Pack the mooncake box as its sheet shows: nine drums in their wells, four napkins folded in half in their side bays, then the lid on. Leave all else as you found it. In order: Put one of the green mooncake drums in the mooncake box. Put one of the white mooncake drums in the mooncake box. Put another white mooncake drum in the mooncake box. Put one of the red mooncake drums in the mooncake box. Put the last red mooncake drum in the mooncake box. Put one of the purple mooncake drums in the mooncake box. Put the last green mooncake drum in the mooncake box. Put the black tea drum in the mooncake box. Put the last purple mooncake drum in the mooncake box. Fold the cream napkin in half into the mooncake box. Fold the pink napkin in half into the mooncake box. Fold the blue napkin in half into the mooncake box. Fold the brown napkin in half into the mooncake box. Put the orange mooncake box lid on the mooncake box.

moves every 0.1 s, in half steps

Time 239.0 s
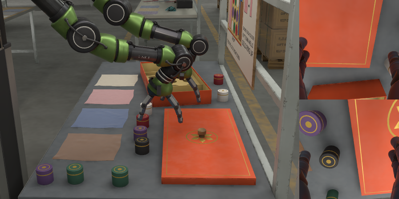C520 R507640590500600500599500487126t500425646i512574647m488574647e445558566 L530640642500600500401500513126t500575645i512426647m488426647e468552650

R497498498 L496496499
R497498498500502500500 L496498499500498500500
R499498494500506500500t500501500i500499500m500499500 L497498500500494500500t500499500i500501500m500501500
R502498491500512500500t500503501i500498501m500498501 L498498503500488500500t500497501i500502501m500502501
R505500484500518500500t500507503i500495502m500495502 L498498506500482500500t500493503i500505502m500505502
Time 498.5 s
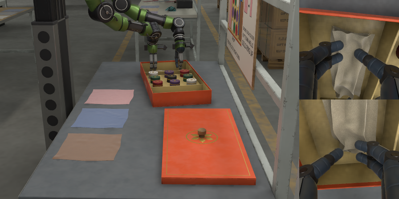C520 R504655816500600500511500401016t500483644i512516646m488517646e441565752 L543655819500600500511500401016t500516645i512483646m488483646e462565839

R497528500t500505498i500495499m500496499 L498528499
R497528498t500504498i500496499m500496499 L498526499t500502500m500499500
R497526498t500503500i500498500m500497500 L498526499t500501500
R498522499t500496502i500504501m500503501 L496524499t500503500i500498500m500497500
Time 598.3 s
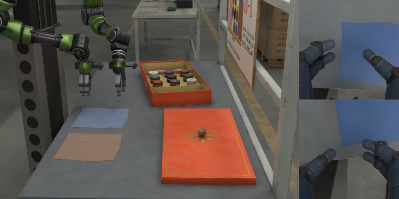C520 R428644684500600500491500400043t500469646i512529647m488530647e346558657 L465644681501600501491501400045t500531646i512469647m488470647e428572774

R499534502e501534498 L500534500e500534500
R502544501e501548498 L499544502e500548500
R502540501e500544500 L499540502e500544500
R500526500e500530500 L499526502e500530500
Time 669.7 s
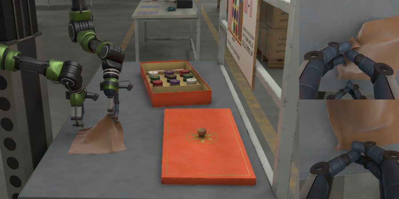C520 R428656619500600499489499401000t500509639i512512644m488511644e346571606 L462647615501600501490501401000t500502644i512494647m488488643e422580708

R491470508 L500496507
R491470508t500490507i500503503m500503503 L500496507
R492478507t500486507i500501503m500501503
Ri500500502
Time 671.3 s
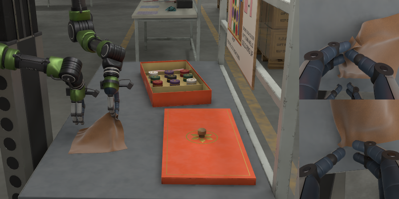C520 R429653620500600499490499401011t500485646i512513646m488513647e345571605 L462646616501600501490501401000t500502644i512494647m488488643e422580709

R509508502t500499500i500501500m500501500
R509508502t500492500i500508500m500508500
R508508503t500499500i500501500m500501500 L499498502
R506508502t500492500i500508500m500509500
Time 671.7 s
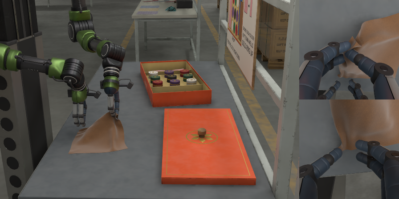C520 R430655620500600499489499401021t500480646i512519647m488518647e347571605 L462646616501600501490501401000t500502644i512494647m488488643e422580709

R506506502t500499500i500501500m500501500 L499496502
R509506502t500492500i500509500m500509500
R509508502t500499500i500501500m500501500 L500496503
R509510502t500493500i500507500m500507500
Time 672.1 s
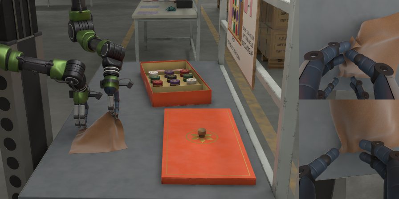C520 R432656621500600499489499401032t500475646i512524647m488524647e348572605 L462645617501600501490501401000t500502644i512494647m488488643e422580709

R506512502
R504514501
R502518501 L499498502
R502522501i500501500 L499496502
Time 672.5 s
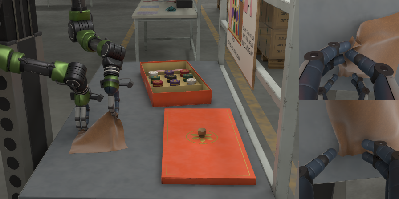C520 R432659621500600499489499401041t500470646i512528647m488528647e350573605 L462645617501600501490501401000t500502644i512494647m488488643e422580709

R502522501
R503522500
R502522501 L500498503
R502518501
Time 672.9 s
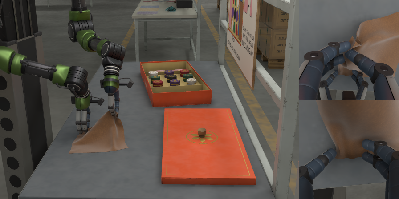C520 R433662621500600499489499401041t500470646i512528647m488529647e351573605 L462645617501600501490501401000t500502644i512494647m488488643e422580709

R500514500
L499498502
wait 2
R499500502
hold
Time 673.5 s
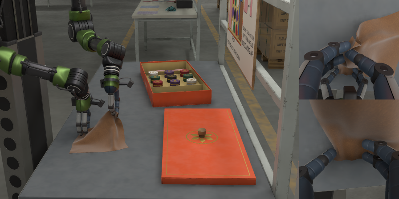C520 R433664620500600499489499401041t500470646i512528647m488529647e352574605 L462644617501600501490501401000t500502644i512494647m488488643e422580709

hold
R499500502498500499500 L500500500
R500500503 L500502500
R500500503496500499500 L500504500500500503500
R502500501494500501500 L499506502
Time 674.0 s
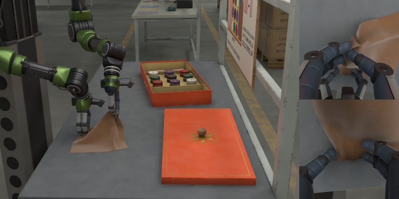C520 R433664621500600498489498401041t500470646i512528647m488529647e352574604 L462645617500600501490501401000t500502644i512494647m488488643e422580709

R503500502494500501500 L499506502
R503500502494500501500 L499506502
R502500504494500501500 L500506500
hold
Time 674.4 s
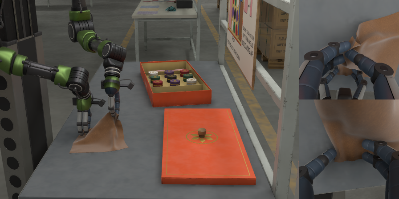C520 R434664621500600495489495401041t500470646i512528647m488529647e353574603 L462646617499600501490501401000t500502644i512494647m488488643e422580708

hold
R500500500
Rt500499500
Rt500499499 L499500502
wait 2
R499500502
R499502502
R499504502t500500501
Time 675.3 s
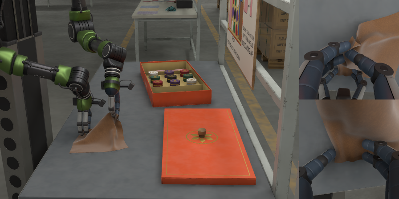C520 R434664621499600494489494401041t500470645i512528647m488529647e353574602 L462646617499600501490501401000t500502644i512494647m488488643e422580708

R499506502
Rt500500501
R498508499 L499500502
R498506499
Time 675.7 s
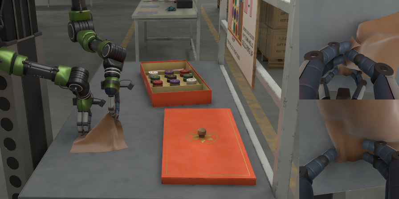C520 R434664621500600495489495401040t500471645i512528647m488529647e353574602 L462646617499600501490501401000t500502644i512494647m488488643e422580708

R498504499
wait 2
Rm500499500
R498504499t500503499i500497499m500496499
Rt500508498i500493498m500493498
R498504496t500516496i500487497m500488497
